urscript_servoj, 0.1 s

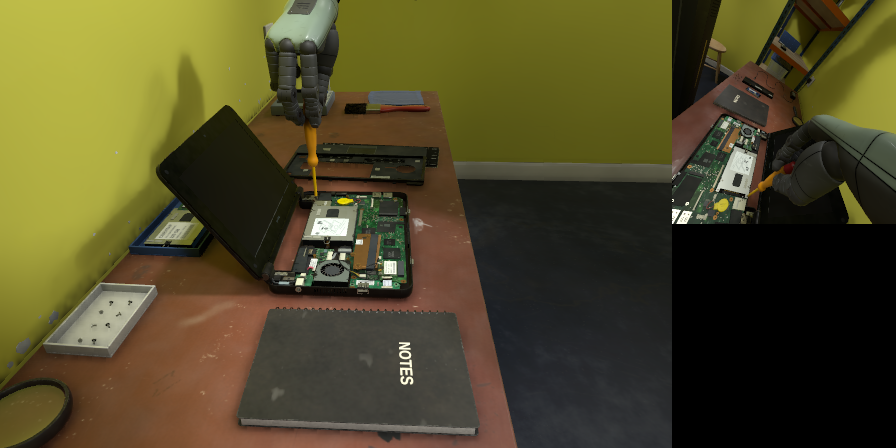R joints -48 45 42 38 -104 -113, 378 509 166, -7 4 -100, -96 27 8, 3, tips 20 45 148, 31 66 149, 7 69 150, -14 52 67. Torso joints 736. Camera -289 379 359, 86 13 -49, 13 -99 -4
servoj([-0.8358, 0.7871, 0.7318, 0.6696, -1.8139, -1.9699])
rq_move(248)
set_thumb([0.020, 0.045, 0.148])
set_index([0.031, 0.066, 0.149])
set_middle([0.007, 0.069, 0.150])
set_ring([-0.014, 0.052, 0.067])
set_torso([0.736])

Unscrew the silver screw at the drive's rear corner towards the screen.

servoj([-0.8251, 0.7256, 0.8575, 0.6981, -1.8080, -1.8576])
rq_move(255)
set_thumb([0.021, 0.059, 0.143])
set_index([0.029, 0.056, 0.146])
set_middle([0.007, 0.060, 0.146])
set_ring([-0.014, 0.051, 0.068])
